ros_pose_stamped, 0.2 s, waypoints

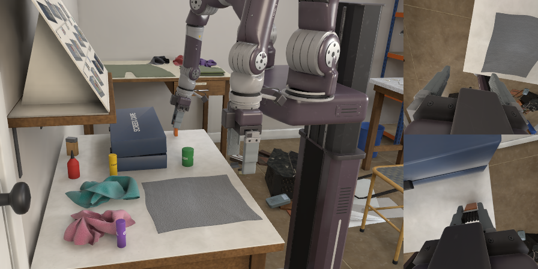R 283 -451 53, 25 0 -97, 0 -100 0, 33. L 270 302 222, 0 0 -100, 1 -100 0, 94. Base. Camera 554 1064 574, -23 -91 -35, -97 23 3
right_pose: {position: {x: 0.2832, y: -0.4510, z: 0.0527}, orientation: {x: 0.992, y: 0.000, z: 0.126, w: 0.001}}
right_gripper: {position: 0.0326}
left_pose: {position: {x: 0.2695, y: 0.3018, z: 0.2221}, orientation: {x: -1.000, y: -0.004, z: -0.002, w: 0.000}}
left_gripper: {position: 0.0940}
base: {forward: 0.0000, left: 0.0000, turn_left: 0.000}

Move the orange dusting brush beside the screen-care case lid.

right_pose: {position: {x: 0.2830, y: -0.4505, z: 0.0519}, orientation: {x: 0.992, y: 0.000, z: 0.126, w: 0.001}}
right_gripper: {position: 0.0496}
left_pose: {position: {x: 0.2698, y: 0.3017, z: 0.2220}, orientation: {x: -1.000, y: -0.004, z: -0.002, w: 0.000}}
base: {forward: -0.0001, left: 0.0000, turn_left: -0.001}
